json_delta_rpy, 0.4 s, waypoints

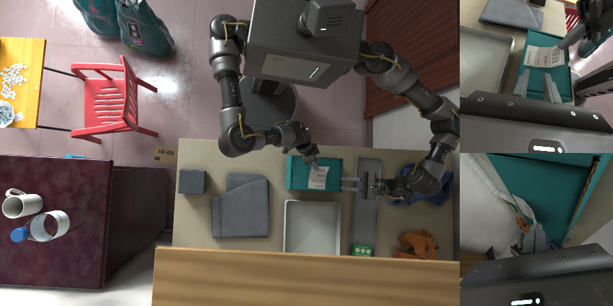R 451 206 131, 52 63 -58, -71 -7 -71, 0. L 505 333 147, 7 -81 -58, -100 -8 0, 28. Base. Camera 536 -162 1235, -7 -1 -100, -17 99 0

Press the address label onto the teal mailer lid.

{"right": {"position": {"x": -2.8, "y": -1.3, "z": -19.7}}, "left": {"position": {"x": -2.6, "y": -83.9, "z": -35.4}, "rotation": {"roll": -0.5, "pitch": -0.1, "yaw": 0.5}}}
